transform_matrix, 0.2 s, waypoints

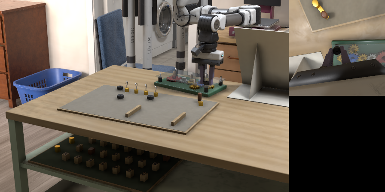R 772 -161 61, 0 0 -100, -73 -68 0, 23. Base. Camera 2339 -992 604, -89 33 -32, 35 94 -1
matrix: 0.682 -0.732 0.002 0.772 -0.732 -0.682 -0.005 -0.161 0.004 0.002 -1.000 0.061; gripper: 0.023
base: 0.000 0.000 0.000

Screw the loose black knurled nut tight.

matrix: 0.502 -0.865 0.001 0.772 -0.865 -0.502 0.004 -0.160 -0.003 -0.003 -1.000 0.060; gripper: 0.031
